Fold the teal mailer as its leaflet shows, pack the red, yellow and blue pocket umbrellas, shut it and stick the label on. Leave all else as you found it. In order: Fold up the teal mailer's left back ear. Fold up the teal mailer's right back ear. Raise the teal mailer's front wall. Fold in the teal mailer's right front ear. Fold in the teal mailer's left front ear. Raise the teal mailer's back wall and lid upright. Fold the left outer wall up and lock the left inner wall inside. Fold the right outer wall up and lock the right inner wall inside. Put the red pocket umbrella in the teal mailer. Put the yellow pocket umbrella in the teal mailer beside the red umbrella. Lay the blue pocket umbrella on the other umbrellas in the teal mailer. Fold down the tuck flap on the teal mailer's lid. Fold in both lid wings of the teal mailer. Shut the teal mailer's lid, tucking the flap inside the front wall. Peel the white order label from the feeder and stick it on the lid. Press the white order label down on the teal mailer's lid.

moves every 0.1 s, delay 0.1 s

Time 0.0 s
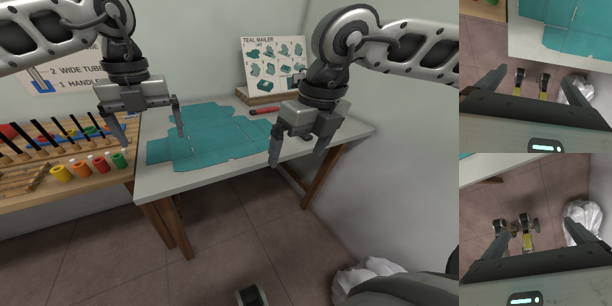C540 R537559316500600500595500532110e606516298 L457553325500600500595500532110e407516276 E482540

hold
R500499500 L500498500
R500495500e500495500 L500495500e500495500
R500489500e500489500 L500490500e500489500
R500485500e500484500 L500485500e500485500
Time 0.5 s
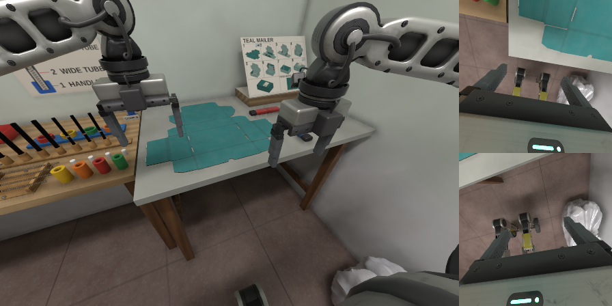C540 R537559316500600500595500532110e606517298 L457552325500600500595500532110e407516275 E482540

R500481500e500481500 L500481500e500481500
R500477500e500479500 L500477500e501478500
R500475500e499479500 L500474500e501477500
R500477500e499480500 L500477500e501479500
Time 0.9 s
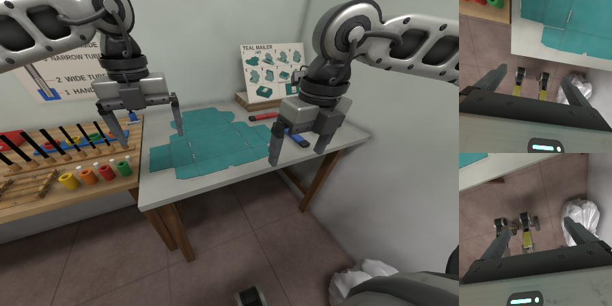C540 R537558316500600500595500532110e606517298 L457551325500600500595500532110e407516275 E482540

R500482500e500482500 L500482500e500482500
R500484500e500482500 L500484500e500483500
R500483500e500482500 L500484500e500483500
R500482500e500483500 L500483500e500483500
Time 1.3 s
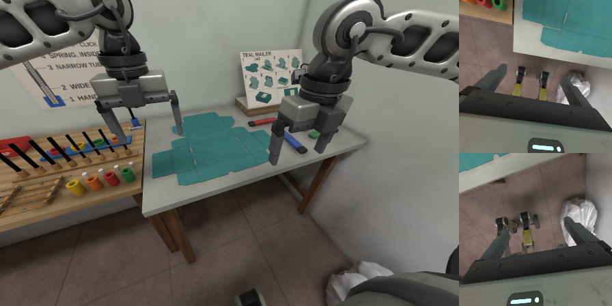C540 R537557316500600500595500532110e606516298 L457551325500600500595500532110e408515275 E482540

R500482500e500483500 L500482500e500483500
R500484500e500483500 L500483500e500483500
R500484500e500483500 L500484500e500483500
R500483500e500483500 L500483500e500483500
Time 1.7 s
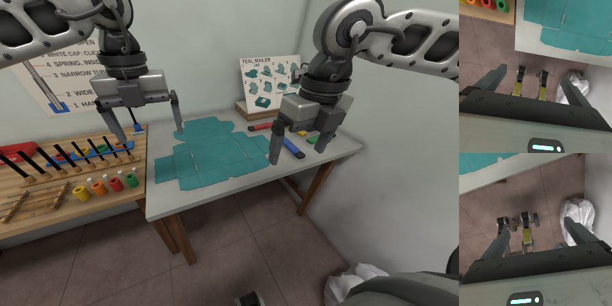C540 R537557316500600500595500532110e606516298 L457551325500600500595500532110e408515275 E482540

R500484500e500483500 L500483500e499483500
R500482500e500482500 L500482500e500482500
R500481500e500482500 L500482500e500482500
R500482500e500482500 L500482500e500482500
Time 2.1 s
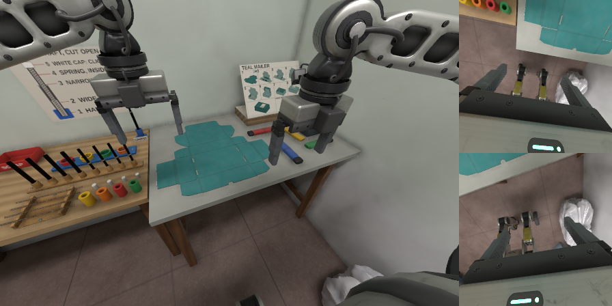C540 R537557316500600500595500532110e606516298 L457551325500600500595500532110e408515275 E482540

R500483500e500482500 L500483500e500482500
R500482500e500482500 L500482500e500482500
R500483500e500483500 L500483500e500483500
R500483500e500483500 L500483500e500483500
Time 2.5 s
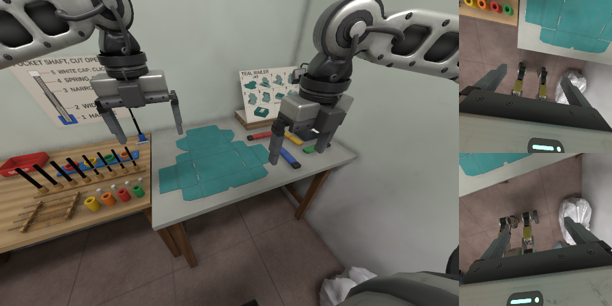C540 R537557316500600500595500532110e606516298 L457551325500600500595500532110e408515275 E482540

R500484500e500483500 L500484500e500483500
R500483500e500483500 L500483500e500483500
R500484500e500483500 L500483500e500484500
R500484500e500483500 L500483500e500484500
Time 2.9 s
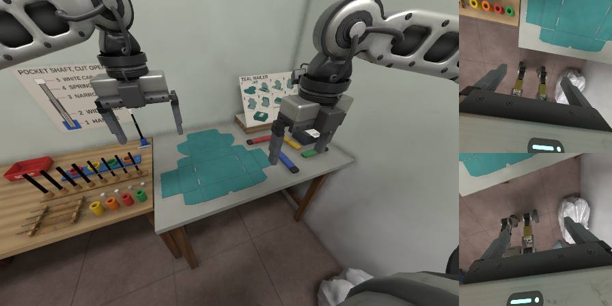C540 R537557316500600500595500532110e606516298 L457551325500600500595500532110e408515275 E482540

R500484500e500484500 L500485500e499484500
R500487500e501485500 L500488500e499485500
R500493500e501489500 L500493500e499490500
R500498500
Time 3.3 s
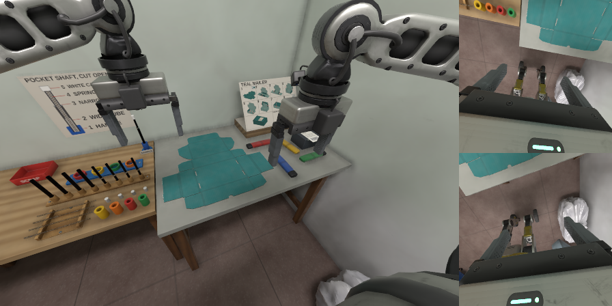C540 R537559316500600500595500532110e606516298 L457552325500600500595500532110e407516276 E482540

hold
hold
hold
hold
E504503
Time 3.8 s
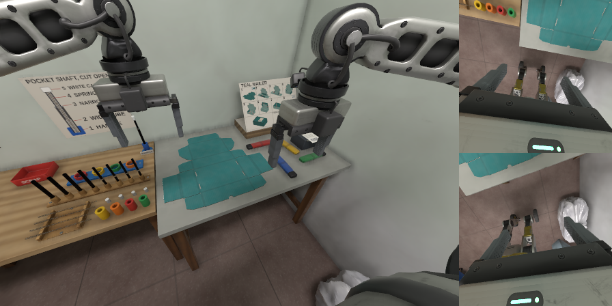C540 R537559316500600500595500532110e606516298 L457553325500600500595500532110e407515276 E482540

E523519
E549541
E569557
E567555
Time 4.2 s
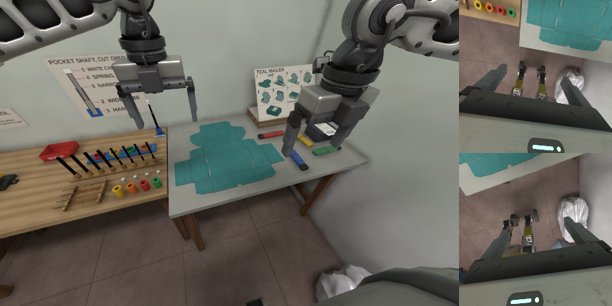C546 R548557312500600500598500520110e614514286 L468551331500600500598500520110e413513287 E489546

E545537
hold
hold
hold
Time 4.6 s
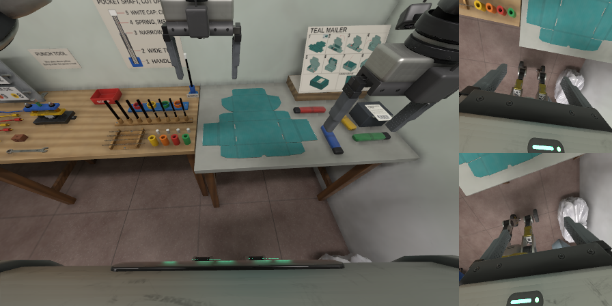C555 R562554303500600500600500501110e622511265 L488548337500600500600500501110e426510305 E500555

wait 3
B500500499
B500500493
B500500483
B500500472
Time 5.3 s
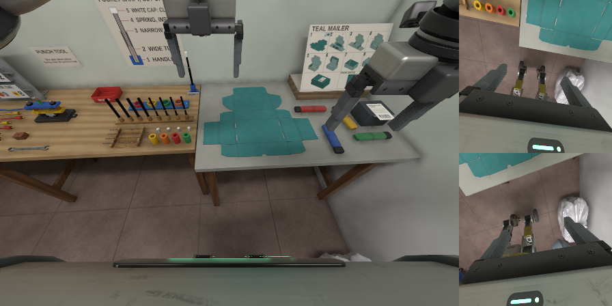C555 R563554303500600500600500500110e623511264 L489548337500600500600500500110e426510305 E500555

R501500499 B500500461
L501500500 B500500451
B500500443
L501500500 B500500436
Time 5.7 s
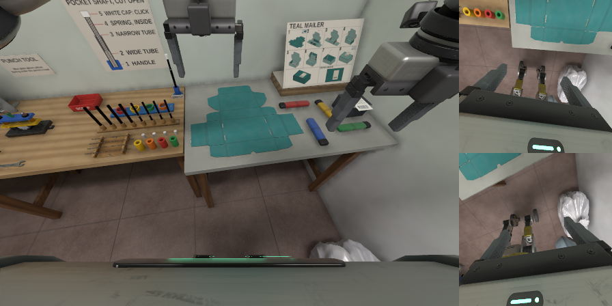C555 R563554302500600500600500500110e623511264 L489548337500600500600500500110e427510305 E500555

B500500430
R501500500 L501499500 B500500426
B500500424
B500500423
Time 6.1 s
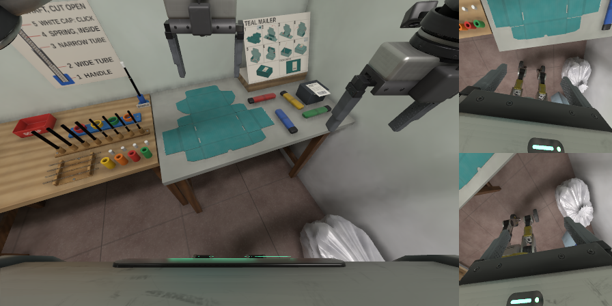C555 R563554302500600500600500500110e623511264 L489548337500600500600500500110e427510305 E500555

B500500424
B500500427
B500500431
B500500437
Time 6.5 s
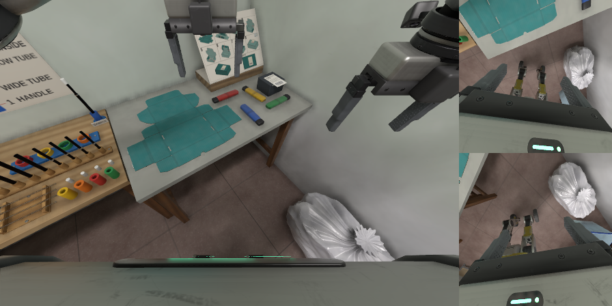C555 R563554302500600500600500500110e623511264 L489547337500600500600500500110e427510305 E500555

B500500444
B500500453
L499500500 B500500463
R499500500 B500500473
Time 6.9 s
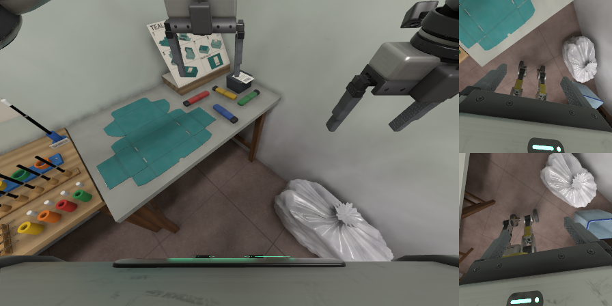C555 R563554302500600500600500500110e623511264 L489547337500600500600500500110e427510305 E500555

B500500484
R499500501 L499500500 B502500494
B509500500
R499500501 L499501500 B522500501
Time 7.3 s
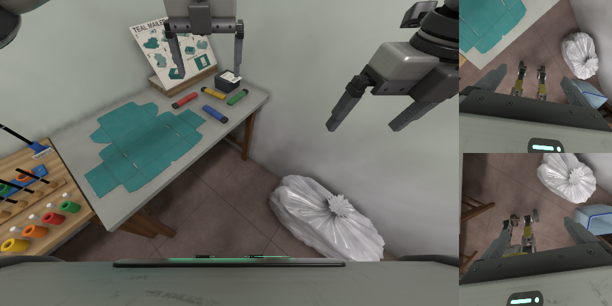C555 R563554303500600500600500500110e622511264 L489547337500600500600500500110e426510306 E500555

B536500500
B547500499
B555500499
L500500501 B559500499
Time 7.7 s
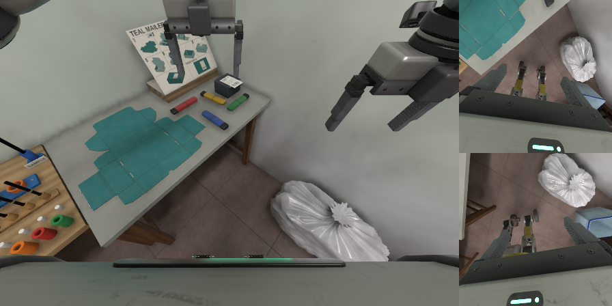C555 R562554303500600500600500500110e622511264 L489548337500600500600500500110e426510305 E500555

B560500499
B558500499
B552500499
B543500499
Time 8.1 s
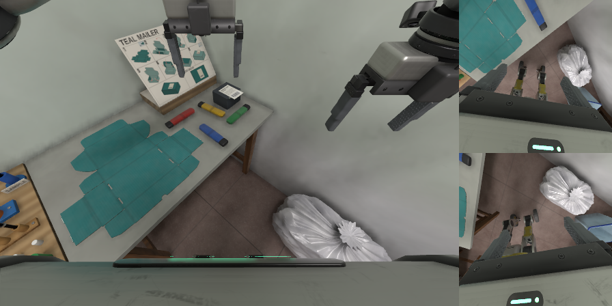C555 R562554303500600500600500500110e622511264 L489548337500600500600500500110e426510305 E500555

B532500500
B519500500
B507500501
B500500507
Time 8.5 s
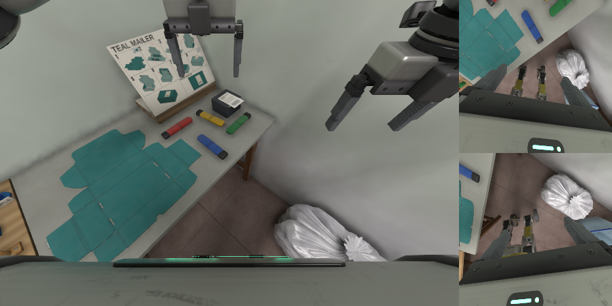C555 R562554302500600500600500500110e622511264 L489548337500600500600500500110e426510305 E500555

B498500517
B499500528
R499500501 B501500539
L499500500 B501500548
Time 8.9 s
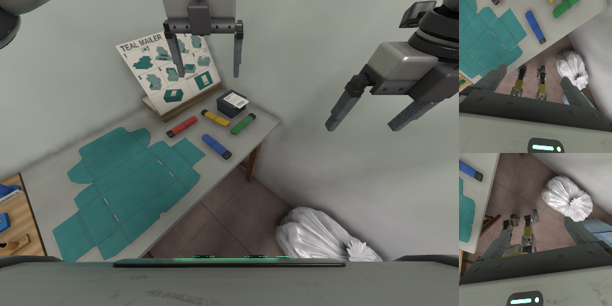C555 R562554303500600500600500500110e622511264 L489547337500600500600500500110e426510305 E500555

B500500556
L499500500 B500500563
R499500500 L499500500 B501500569
B501500573
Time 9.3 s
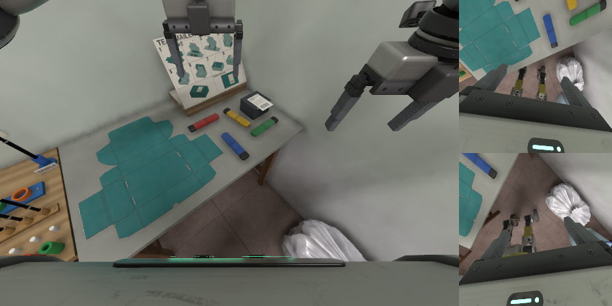C555 R562554303500600500600500500110e622511264 L489547337500600500600500500110e426510305 E500555

B500500576
B499500578
B500500578
B500500576
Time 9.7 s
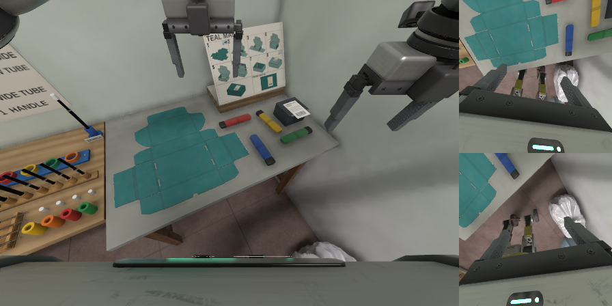C555 R562554303500600500600500500110e622511264 L488548337500600500600500500110e426510305 E500555

L500500500 B500500573
B500500568
B500500562
B500500555
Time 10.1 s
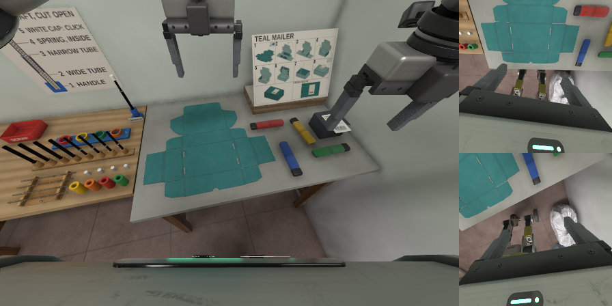C555 R562554303500600500600500500110e622511265 L488548337500600500600500500110e426510305 E500555

R501500500 B500500546
L501500500 B500500537
B500500527
B500500516
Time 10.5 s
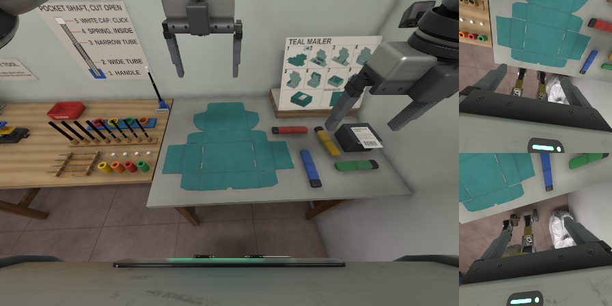C555 R562554303500600500600500500110e622511264 L488547337500600500600500500110e426510305 E500555

R501500499 L501500500
hold
L501500500
hold
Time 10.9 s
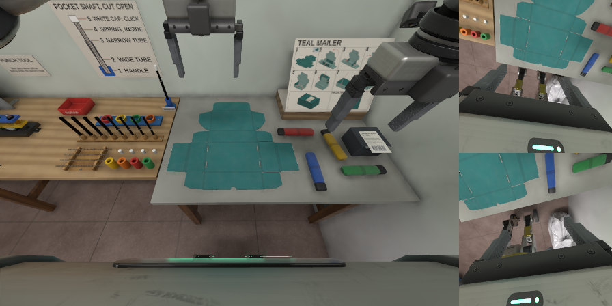C555 R562554302500600500600500500110e622511264 L489548337500600500600500500110e426510305 E500555

hold
R484502499497505508460 L503503499497494493460
R466503497494512516460 L507507498493486485460
R449500496490519524460 L510507499489478477460
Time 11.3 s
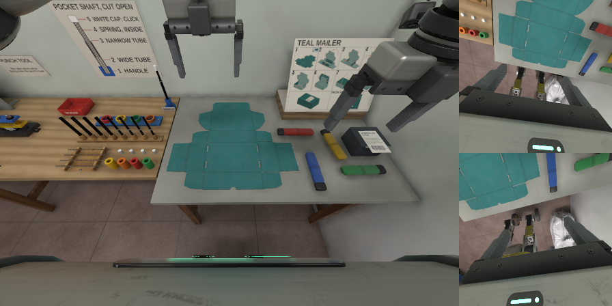C555 R560555302495600498600505497102e622511265 L489548337504600498600496504106e425512305 E500555

R437494496486524530468e496503509 L513503499485472471466
R436487498481527531500e497503509 L514496501482469470500
R440482500478529529500e497505509 L513489503480469470500
R447477504476529528500e497507508 L512482505478470470500
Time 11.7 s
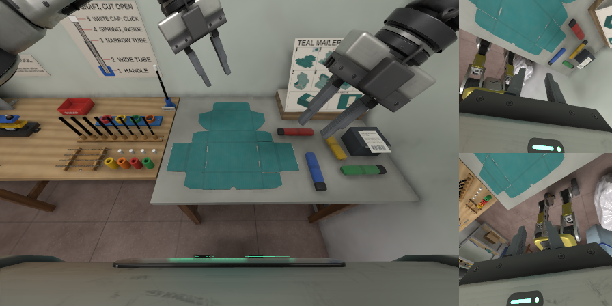C555 R535552301454588487584538460040e621512269 L495549336545588488582464546040e414523303 E500555

R452473507474528527500e498505506 L510477507476471471500
R459470512472527525500e497505507 L509472509474473471500
R465469517470527524500 L507469511472475471500
R471470523468526523500 L505467513470477471500
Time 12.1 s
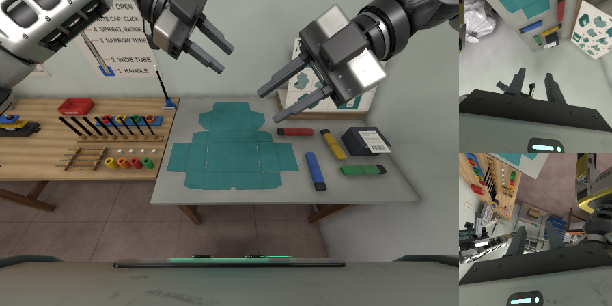C555 R514541304419557486541538417040e619514273 L499539339584554491534463587040e404534298 E500555

R477473526468525522500 L503466514469479471500
R483475530467524521500 L499467516468481471500
R488478533466524520500 L494468518467483472500
R493484537465523519500 L487472522466485472500
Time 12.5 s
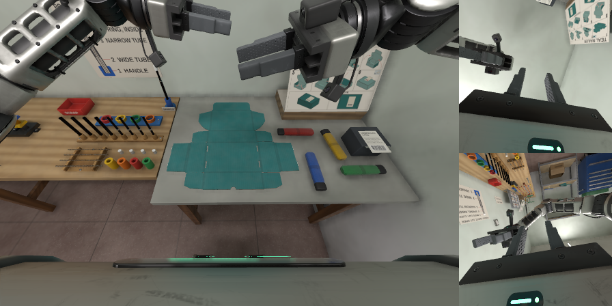C555 R503529315403523501498497400040e618518276 L501524346599512506494503600040e399542293 E500555

R497489538465522519500 L482476525465486471500
R502494540465522519500 L477483528465486471500
R506500540464521519500 L473488530465487471500
R510507539464521519500 L468495531465488471500
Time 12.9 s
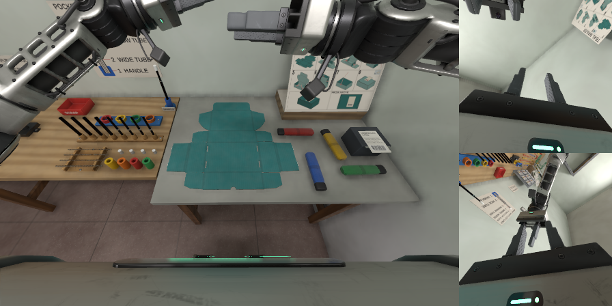C555 R501524332404503529475442422040e616522279 L493514356593479531487558580040e396549288 E500555

R513513538464521518500 L465502531465488471500
R515519536464520518500 L464510530465489471500
R517524534464520519500 L465517529465489470500
R520530531464521519500 L466527528464489471500
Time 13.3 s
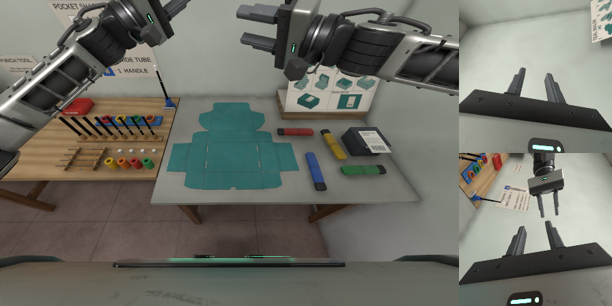C555 R507529348417502556481405474040e615529282 L478514370572467561511592537040e394555284 E500555

R522535527464521519500 L468535524464489471500
R523539522464521519500 L471543519465488472500
R523542518465522518500 L475551514464488473500e505518493
R524546513466523518500 L479558508463487474500e506517494
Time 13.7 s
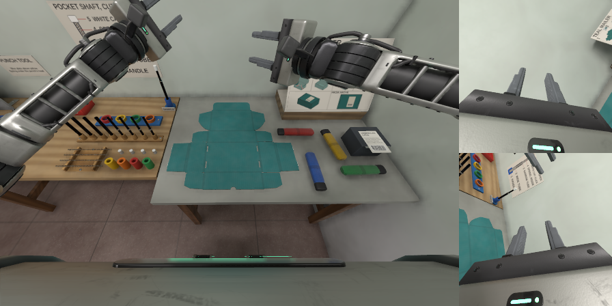C555 R516544361436517575511406531040e613537283 L464529380546482587550586491040e394560280 E500555

R524549507466524518500 L485564501462487474500e506515495
R525551501466525518500 L490569493462487476500e506514495
R525552497467527517500 L494572484461486478500e507513495
R524553491467528516500 L499573474461486481500
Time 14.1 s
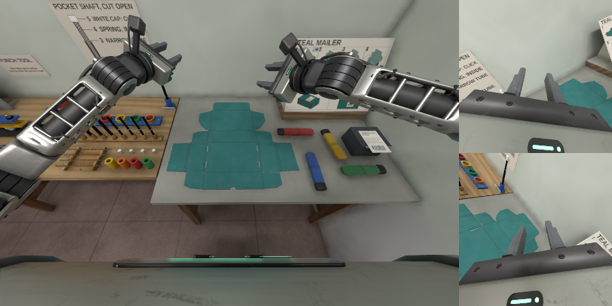C555 R527565364456544579551440562040e612544283 L457557381528521594582545465040e396567277 E500555

R523554484467528515500 L501571465461486484500
R523553477468529514500 L503567457461486487500
R522552471468530512500 L504562450462485490500
R520551465468531510500 L504556443462485493500
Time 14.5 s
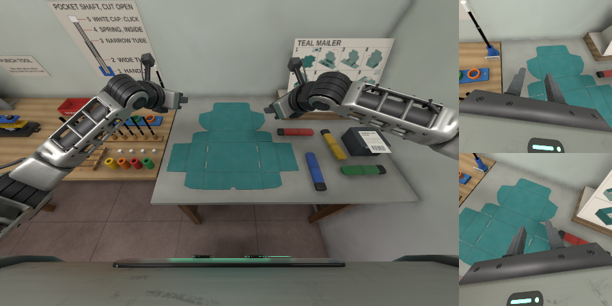C555 R537589357475573564585486550040e611551281 L457589366521565573596501471040e399573274 E500555

R517548460468530508500 L503549441464486496500
R512537463473523505500 L500537449471489499500
R508524472481516503500 L499524461479492501500e501503499
R503512484490509502500 L498512479488496501500e500500501
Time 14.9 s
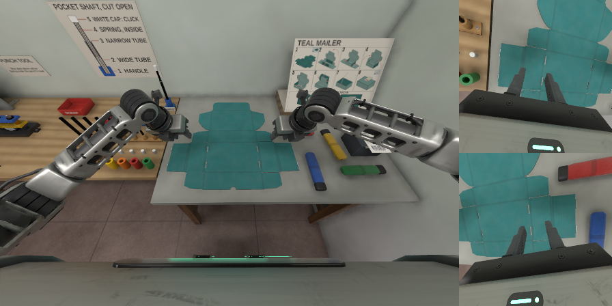C555 R545610341486593533599512510040e610556279 L458610342515592535599485496040e402578272 E500555

R501504495 L498503495496499501500
L500500500
hold
hold
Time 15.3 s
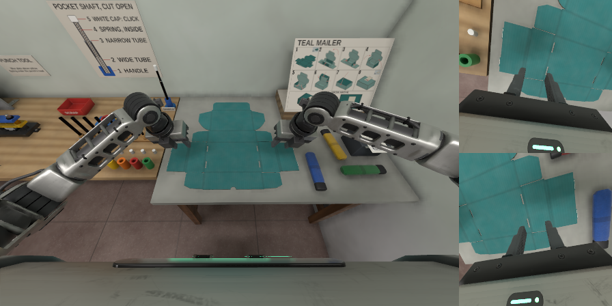C555 R546612337486596526599514500040e610557279 L458612337513596526599486501040e402578272 E500555

hold
R503505510500500499460 L498505510500500501460
R507511521500500498500 L495511520500500502500
R510518532500500496500 L493518531500500503500
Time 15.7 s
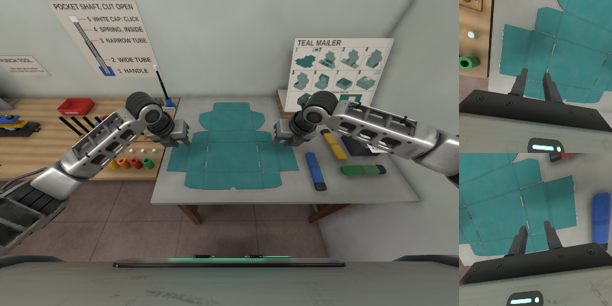C555 R546614340487596526599513501019e609557280 L457614340512596526599487501017e403578273 E500555

R513523540500500494500 L491523539500500505500
R515526545500500494500 L489526545500500507500
R516528547500499493500 L489529547501500507500
R514530541501499493500 L491530541501500506500
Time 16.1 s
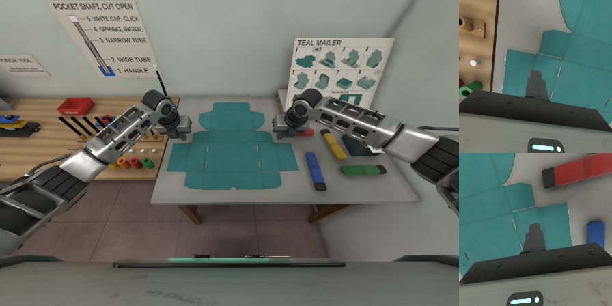C555 R552624358495597525600505501000e601560287 L453624357504597525600495501000e411577281 E500555

R510531531501500495500e470506517 L493531532501500506500
R506530520501500496500 L496529521501500505500
R503526513501500497500 L498525512
R501520506 L499519505500500501500
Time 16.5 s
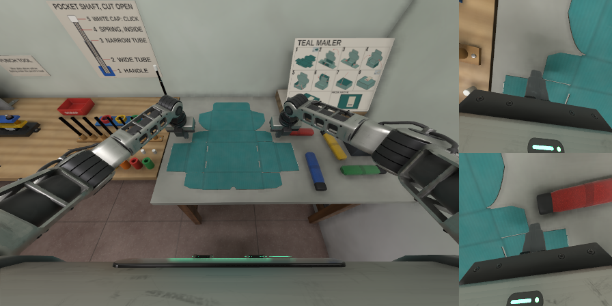C555 R556638370502597526600497502000e587563294 L450638369497597525600503501000e422576289 E500555

R500513501500500499500 L500512501
R500508500 L500508500
R500505500 L500506500
R500504500
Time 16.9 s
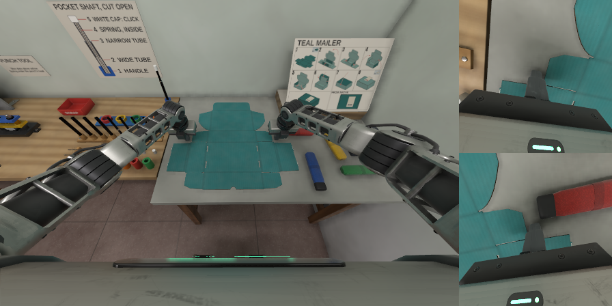C555 R556642372503597526600496501000e582565295 L450642370497597526600503501000e426576290 E500555

hold
hold
R496503498 L503503498
R493502495 L507502495
R492502492 L508502492
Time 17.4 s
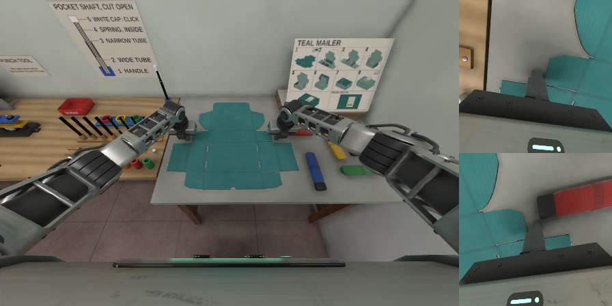C555 R556642371504596526600496501000e583565295 L451642370496597526600504501000e426576290 E500555

R495502490 L505502491
R499502490498500501500 L502502491
R501502490497500500500 L502502490497499500500
R503502487495500500500 L503502486494499500500
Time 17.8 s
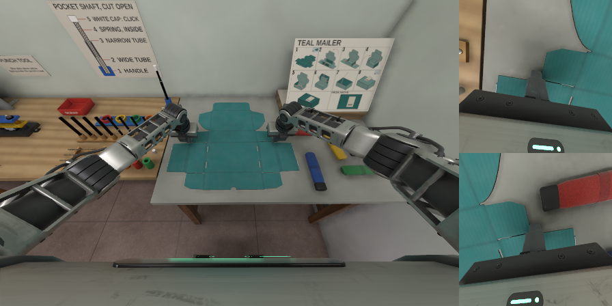C555 R554642368503597525600496501000e585566294 L453642367496596526600504501000e425578288 E500555

R505502482494500500500 L505502482493500500500
R506502478492501500500 L506502479492500500500
R507502476491501500500 L506502476491500499500
R507502476491500500500 L506503476491500499500
